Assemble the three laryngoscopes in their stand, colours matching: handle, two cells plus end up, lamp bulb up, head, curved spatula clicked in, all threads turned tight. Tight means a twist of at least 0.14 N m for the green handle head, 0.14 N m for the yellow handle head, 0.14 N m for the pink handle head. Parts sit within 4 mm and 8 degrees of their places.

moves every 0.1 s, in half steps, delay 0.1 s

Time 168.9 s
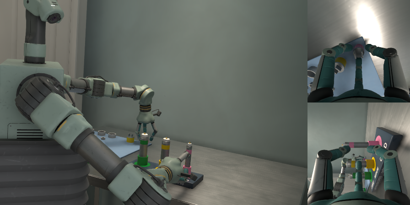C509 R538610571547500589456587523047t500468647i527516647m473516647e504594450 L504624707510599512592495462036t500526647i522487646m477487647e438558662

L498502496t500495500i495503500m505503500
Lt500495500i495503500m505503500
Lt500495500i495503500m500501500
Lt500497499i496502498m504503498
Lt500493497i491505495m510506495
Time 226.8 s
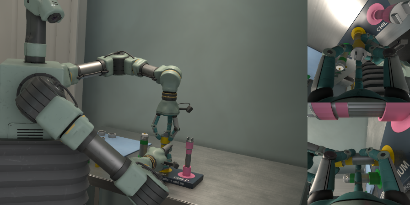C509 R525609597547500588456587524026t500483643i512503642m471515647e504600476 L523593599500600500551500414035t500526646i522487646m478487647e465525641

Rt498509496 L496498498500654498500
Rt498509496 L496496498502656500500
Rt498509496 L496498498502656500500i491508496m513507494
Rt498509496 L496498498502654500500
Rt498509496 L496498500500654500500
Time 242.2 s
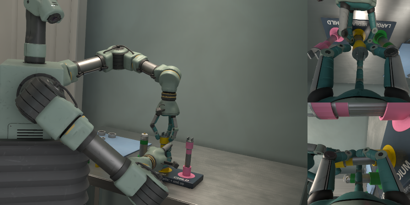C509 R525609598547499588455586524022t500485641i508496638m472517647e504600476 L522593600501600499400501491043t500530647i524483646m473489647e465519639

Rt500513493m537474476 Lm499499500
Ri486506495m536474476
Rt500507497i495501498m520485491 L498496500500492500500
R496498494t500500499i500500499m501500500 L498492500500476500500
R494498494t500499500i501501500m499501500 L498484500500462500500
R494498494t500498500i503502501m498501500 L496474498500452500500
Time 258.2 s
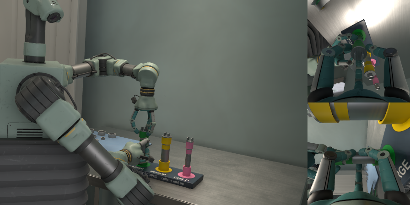C509 R503609609547500588456586524024t500484642i512501641m472516647e496608490 L501592613500600499536501593039t500527647i524486647m476486647e446531658

Rt498507497i480510492m539476472 Lt500497499i494502498m504503498
Rt498507497 Lt500493497i489505496m509506496
Rt498506497i481510493m539477473 Lt500489496i486507494m512508494
Rt498506497i482511493m538477474 Lt500493498i491504497m508505497
Rt498505498i483511494m537478475 L498498496500508498500t500494498
Rt498505498m536478476 L498498496500544498500
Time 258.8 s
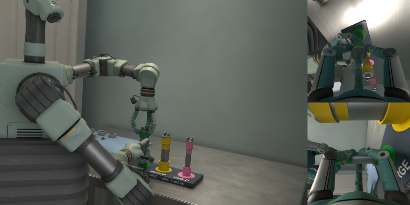C509 R503609609547500588456586524024t500484642i513501641m472516647e496608490 L501593613500600499533501595036t500526646i523487646m478487646e446531658

Rt498505498 L498498498500588498500
Rt498505498 L498498498500622498500
Rt498505498i484511494 L498498498500640498500
Rt498505498 L498498498500646498500
Rt498505498 L498498496500648498500
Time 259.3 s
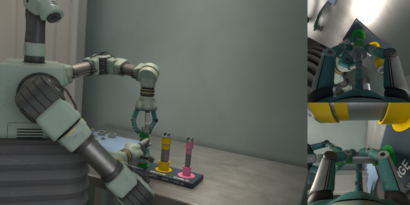C509 R503609609547500588456586524025t500484643i513501641m472516647e496608490 L501593613500600498583501556036t500526646i523487646m478487646e446529658

Rt498505498 L498498498500648498500t500493498i491506496m510505496
Rt498505498 L498498496500650498500t500494498i492506496m509504496
Rt498505498 L498498498500650498500
Rt498505498 L498498498500650498500
Rt498505498 L496498498500648498500t500494498i490506496m510505496e503476492
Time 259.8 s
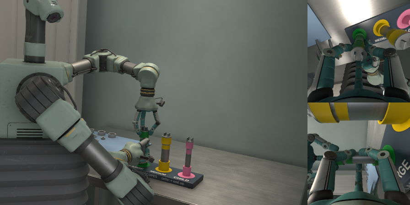C509 R503609609547500588456586524025t500484643i513501641m472516647e496608490 L501593613500600498592499461036t500525646i523487646m478487646e446526657

Rt498505498 L498498498500648498500t500493497i489507495m511506495
Rt498505498 L498498498500650498500t500495498i492505497m509504497
Rt498505498 L498498498500650498500
Rt498505498 L498496498500650498500
Rt498505498 L498498498500648498500t500494498i491506496m511505496
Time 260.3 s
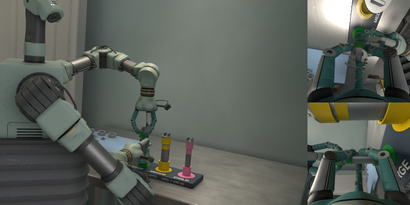C509 R503609609547500588456586524025t500484643i513501641m472516647e496608490 L501593613500600498517498401036t500525646i523487646m477487647e445522656

Rt498505498 L498498498500648498500t500495499i492506497m509504496
Rt498505498 L498498498500650498500t500494499m510504496
Rt498505498 L498498498500650498500t500493498i491507496m511505495
Rt498505498 L498498498500650498500t500492497i489507495m513506494
Rt498505498 L498498498502650498500t500491497
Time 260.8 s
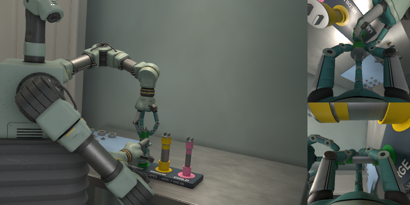C509 R503609609547500588456586524025t500484643i513501641m472516647e496608490 L501593613500600498426499433035t500526646i523487646m477487647e445519655

Rt498505498 L498498498502642498500t500494498i492505497m510505496
Rt498505498 L498496496502604498500t500498499i497502499m503501499
Rt498505498 L498494498500562500500t500501500i501500500m499500500
Rt498505498 Lt500502500i502499500m498499500
Rt498505498 Lt500503500i503498500m498498500
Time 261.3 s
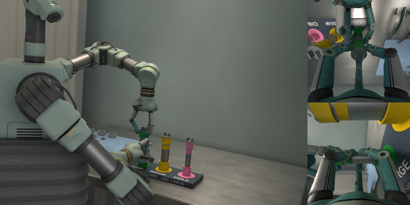C509 R503609609547500588456586524025t500484643i513501641m472516647e496608490 L501593613500600499400500500038t500527646i523487646m476487647e446517654

Rt498505498 Lt500503500i503498500m498498500
Rt498505498 Lt500503500i502499500m497498500
Rt498505498
Rt498505498 Li501499500
Rt498505498 L498498496500492500500t500501500
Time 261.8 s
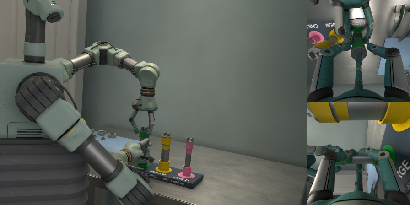C509 R503609609547500588456586524025t500484643i513501641m472516647e496608490 L501593613499600499400499503046t500531646i526485646m473484647e446517654

Rt498505498 L498498496502454500500i501499501
Rt498505498 L498498496502410500500
Rt498505498 L498496498502376502500
Rt498505498 L498496498502358502500e504508500
Rt498505498 L498496498500352502500
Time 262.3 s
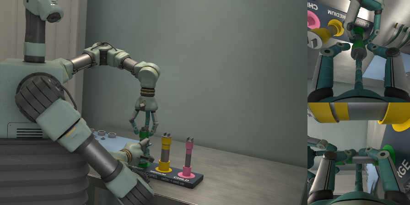C509 R503609609547500588456586524025t500484643i513501641m472516647e496608490 L501593613499600499409499459047t500532646i528484647m472484647e446518654

Rt498505498 L498498498502350502500
Rt498505498 L498498498502350502500
Rt498505498 L498498498502348502500
Rt498505498 L498496496502348502500
Rt498505498 L498496496500348502500
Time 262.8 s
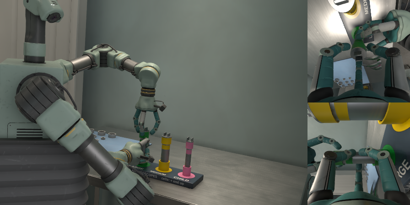C509 R503609609547500588456586524025t500484643i513501641m472516647e496608490 L501593613499600499486499401047t500532646i528484647m472484647e446520655

Rt498505498 L498496498500350502500
Rt498505498 L498498498502350502500
Rt498505498 L498498498502350502500e504514502
Rt498505498 L498498496502348502500
Rt498505498 L498496498502348502500
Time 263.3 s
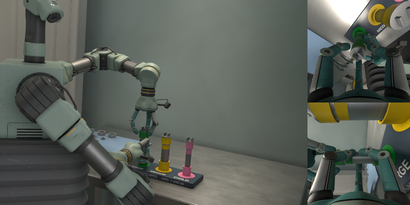C509 R503609609547500588456586524025t500484643i513501641m472516647e496608490 L501593613499600498577500436047t500532646i528484647m472484647e446524656

Rt498505498 L498498498502348502500
Rt498505498 L498498498502348502500
Rt498505498 L498498496502350502500
Rt498505498m537479476 L498496496500350502500
Rt498505498 L498496496500350502500
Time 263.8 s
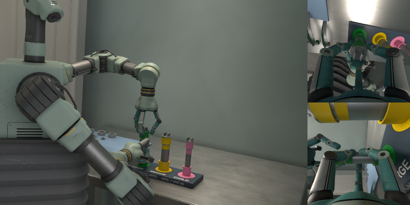C509 R503609609547500588456586524025t500484643i513501641m472517647e496608490 L501593613499600498595501532047t500532646i528484647m472484647e446527657

Rt498505498 L498496498502348502500
Rt498505498 L498498498502356502500t500496500i496503500m504502500e504516500
Rt498505498 L498500498502394502500i495503500m505502500
Rt498505498 L498500498500438502500t500496500i495503500m505502500
Rt498505498 L498500498t500496500i495503500m505503500
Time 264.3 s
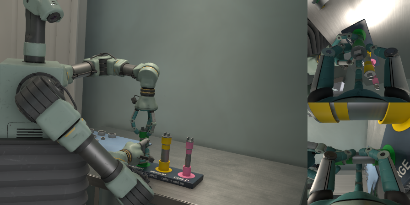C509 R503609609547500588455586524025t500484643i513501641m473517647e496608490 L501593613500600498533502594040t500528646i524486647m476486647e446531658

Rt498505498 Lt500501500i499500500m505503500
Rt498505498 Lt500501500m505503500
Rt498505498 Lt500496499i494503498m504503498
Rt498505498m536478476 Lt500492498i489506496m508505496
Rt498505498 L498498498i490506496
Rt498505498 Lt500493498i490506496m509505496
Rt498505498
Rt498505498 L498498498500524498500
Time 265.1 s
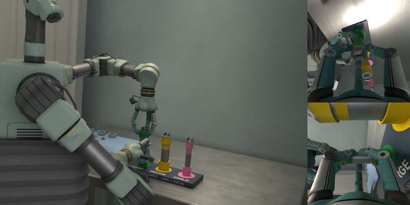C509 R503609609547500588456586524025t500484643i513501641m472517647e496608490 L501593613500600498527502596035t500527647i522487647m479488647e446531658

Rt498505498 L498498498500566498500
Rt498505498 L498498498500608498500
Rt498505498 L498498498500634498500
Rt498505498 L498498498500646498500
Rt498505498 L498498498498650498500
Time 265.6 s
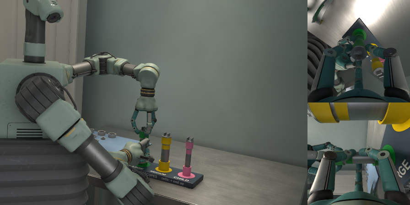C509 R503609609547500588456586524025t500484643i513501641m472517647e496608490 L501593613499600498573502568035t500527647i522487647m479488647e446529657

Rt498505498 L498498498498652498500
Rt498505498 L498498496498652498500
Rt498505498 L498498496498652498500
Rt498505498 L498498496498652498500
Rt498505498 L498496496500652498500
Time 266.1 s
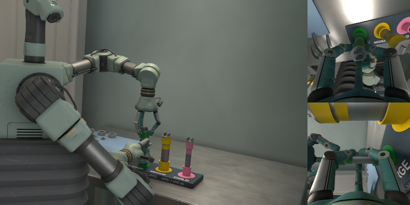C509 R503609609547500588456586524025t500484643i513501641m472516647e496608490 L501593613499600498597501474035t500527646i522486647m479488647e446526657

Rt498505498 L498496496498650496500t500492497i489508495m510505496
Rt498505498 L498498496498650498500i490507495m510504496
Rt498505498m537479476 L498496498498650498500i488508494m511505495e505478490
Rt498505498i483511494 L498496498500652498500t500491497i487509494m512507494
Rt498505498 L498496496500652498500i486510494m513507494
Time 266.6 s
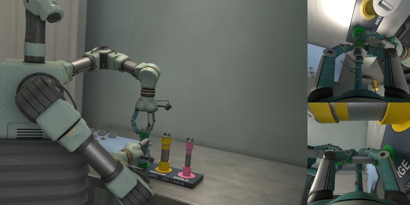C509 R503609609547500588455586524025t500484643i513501641m472516647e496608490 L501593613499600498529499404035t500526646i522486647m479487647e446522656

Rt498505498 L498496496498652498500t500492498i488509495m512506495
Rt498505498 L498496496498652498500t500494498i491508496m510504496
Rt498505498 L498496496498652498500t500493498i490509496m511505496
Rt498505498 L498496498500652498500t500492497i488509495m513506494
Rt498505498 L498498496500652498500t500491496i487510494m514507493
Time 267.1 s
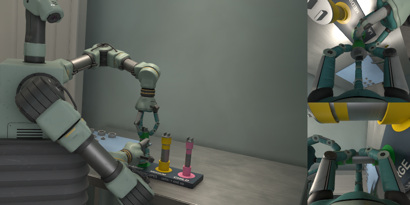C509 R503609609547500588455586524025t500484643i513501641m472517647e496608490 L501593613499600499427499432035t500526646i522486647m479487647e446518655

Rt498505498 L498498496500652498500
Rt498505498 L498496496498626498500t500495498i494505497m507503497
Rt498505498 L498494498500584498500t500500501i500500501m500499500
Rt498505498 Lt500501500i502499500m499499500
Rt498505498 L498494498500516500500t500502500i503499500m498498500
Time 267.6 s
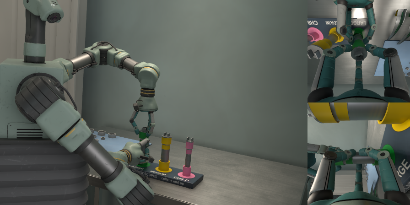C509 R503609609547500588455586524025t500484642i513501641m472517647e496608490 L501593613500600499400500499037t500528647i522485647m477487647e446517654

Rt498505498 Lt500503500i504498500m497498500
Rt498505498 Lt500504500i504498500m497498500
Rt498505498 Lt500502500m498498500
Rt498505498 Lm498498500
Rt498505498 Li501500500m499499500
Rt498505498 Li501501500
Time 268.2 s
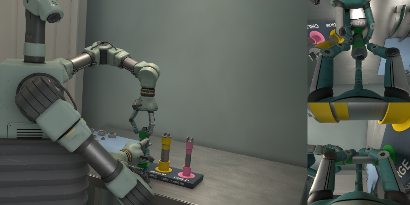C509 R503609609547500588455586524025t500484643i513501641m473517647e496608490 L501593613500600499400500503047t500531647i527483647m473484647e446517654

Rt498505498
Rt498505498 L496498498
Rt498505498
Rt498505498
Rt498505498
Rt498505498 L498498498
Rt498505498
Rt498505498
Rt498505498 L498498498500492500500
Rt498505498 L498498498502454500500
Rt498505498 L498498498502410502500
Rt498505498 L498496498502374502500
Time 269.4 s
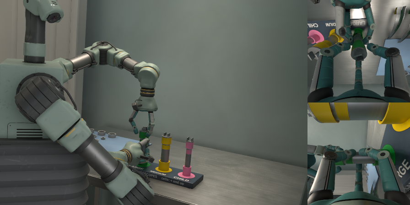C509 R503609609547500588455586524025t500484643i513501641m473517647e496608490 L500593613500600499400500497047t500531647i527484647m473484647e446517654

Rt498505498 L498496498500358502500e506506498
Rt498505498 L498496498500350502500
Rt498505498 L498498496500348502500
Rt498505498 L498498498502346502500
Rt498505498 L498498498502346502500
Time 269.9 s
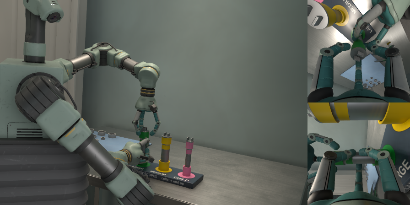C509 R503609609547500588456586524025t500484643i513501641m473517647e496608490 L500593613499600498449498414047t500531647i527484647m473484647e446519655

Rt498505498 L500498498502346502500
Rt498505498 L500496498502348502500
Rt498505498 L498498498502348502500
Rt498505498 L498498498502348502500
Rt498505498 L498498498502346502500
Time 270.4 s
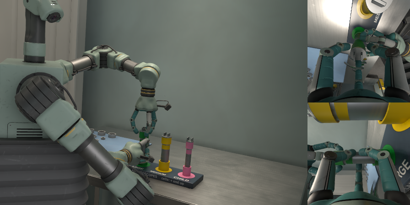C509 R503609609547500588455586524025t500484643i513501641m472517647e496608490 L501593613499600498538499408047t500531647i527484647m473484647e446522656

Rt498505498 L498496498502346502500
Rt498505498 L498496498502346502500
Rt498505498 L498496498502346500500
Rt498505498 L498498498502348500500
Rt498505498 L498498498502348502500
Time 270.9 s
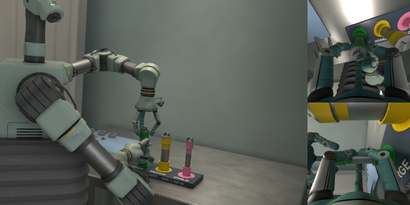C509 R503609609547500588455586524025t500484643i513501641m473517647e496608490 L501593613499600498599501486047t500531647i527484647m473484647e446525657

Rt498505498 L498498496500348502500
Rt498505498 L498498498500346502500e504516500
Rt498505498 L498498498500346502500
Rt498505498 L498498498502354502500t500496500i496502500m505503500
Rt498505498 L498498498502392502500t500495500i495503500
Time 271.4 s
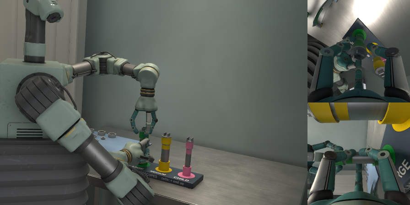C509 R503609609547500588455586524025t500484643i513501641m472517647e496608490 L501593613500600498564502577047t500531647i527484647m473484647e446529658

Rt498505498 Lt500495500m505504500
Rt498505498 L498500498500472500500t500495500i495503500m505504499
Rt498505498 Lt500500499i499500500m503502500
Rt498505498 Lt500496499i494503498m505504498
Rt498505498 L498498496500500500500t500492497i490506496m510506496
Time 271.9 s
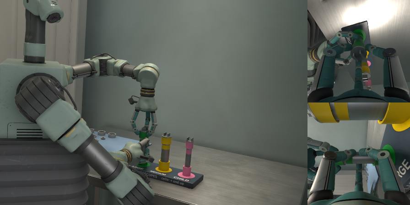C509 R503609609547500589455586524025t500484643i513501641m473517647e496608490 L501593613500600498521502598037t500527647i524487647m478487647e446531658

Rt498505498 Lt500490497i488506495m511507495
Rt498505498 Li489506495m511507495
Rt498505498 L498498498500508500500i489506495
Rt498505498 L498498498500546498500
Rt498505498m536478476 L498498498500590498500t500490496i489506495
Rt498505498 L498498498500626498500i489507495m512506495
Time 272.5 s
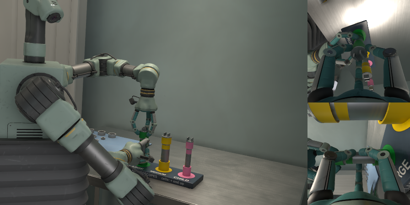C509 R503609609547500588456586524025t500484643i513501641m472517647e496608490 L501593613500600498538501592035t500527647i522487646m478488647e446531658

Rt498505498 L498498498500644498500
Rt498505498 L498498498500650498500
Rt498505498 L498498498500654498500i490508495
Rt498505498 L498498498500654498500
Rt498505498 L498498496498654498500i489509495m513506494
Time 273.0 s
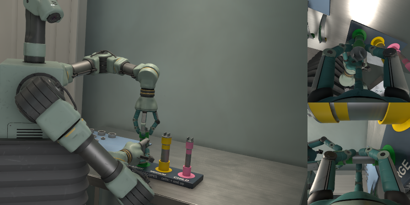C509 R503609609547500588456586524025t500484643i513501641m472517647e496608490 L501593613500600498596501529035t500526646i522487646m478488647e446528657

Rt498505498 L498498498498654498500
Rt498505498 L498498498500654498500
Rt498505498 L498498498500654498500
Rt498505498 L498498496500654498500
Rt498505498 L498498496500654498500
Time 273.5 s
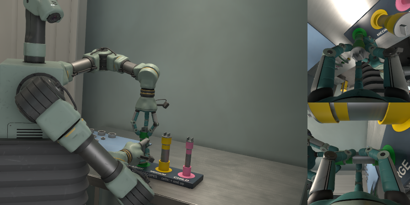C509 R503609609547500588456586524025t500484643i513501641m472516647e496608490 L501593613500600498566499425035t500526646i523487647m479487647e446524656

Rt498505498 L498496498500654498500
Rt498505498 L498498498500654498500e505476490
Rt498505498 L498498498500654498500
Rt498505498 L498498498500654498500
Rt498505498 L498498496500654498500
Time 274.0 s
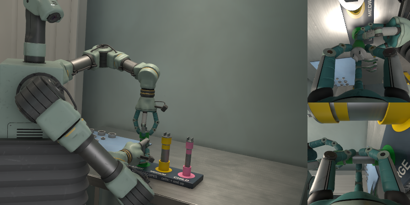C509 R503609609547500588455586524025t500484643i513502641m472516647e496608490 L501594613500600498480498402035t500526646i522487646m479487647e446520655

Rt498505498 L498496496500654498500
Rt498505498 L498498496500654498500
Rt498505498 L498498498500654498500
Rt498505498 L498496498500646498500t500493498i491507496m510506496
Rt498505498 L498496498502608500500t500498499i497502499m504502499
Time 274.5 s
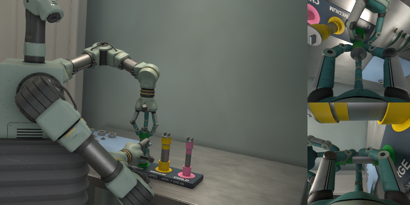C509 R503609609547500588455586524025t500484643i512501641m472516647e496608490 L501594613500600498403500476035t500526646i522487646m478487647e446517654

Rt498505498 L498494498502564500500t500501500i501500500m500499500
Rt498505498 Lt500502500i502499500m499498500
Rt498505498 Lt500503499i503499500m498498499
Rt498505498 Lt500503499i504498500m497498499
Rt498505498 Lt500502500
